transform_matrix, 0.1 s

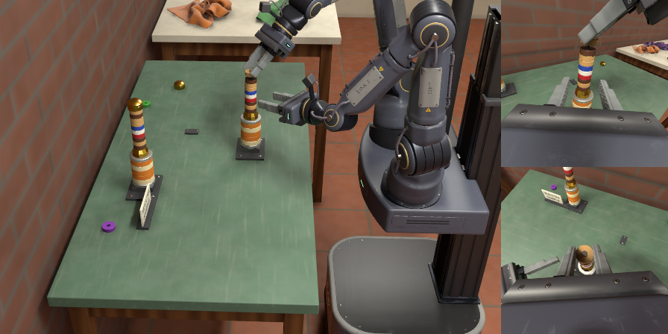R 495 5 1013, 62 35 -70, 49 -87 0, 29. L 444 52 945, 77 -62 -14, -63 -78 0, 50. Base. Camera 429 1582 1760, 4 -83 -56, -100 -4 0
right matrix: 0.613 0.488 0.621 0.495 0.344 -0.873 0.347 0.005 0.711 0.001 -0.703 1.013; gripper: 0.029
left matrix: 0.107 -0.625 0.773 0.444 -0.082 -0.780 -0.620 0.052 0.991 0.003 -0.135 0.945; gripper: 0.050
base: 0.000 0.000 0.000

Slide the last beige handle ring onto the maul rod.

right matrix: 0.647 0.488 0.586 0.497 0.360 -0.873 0.330 0.008 0.673 -0.003 -0.740 1.006; gripper: 0.000
left matrix: 0.108 -0.625 0.773 0.445 -0.082 -0.780 -0.620 0.052 0.991 0.003 -0.136 0.945
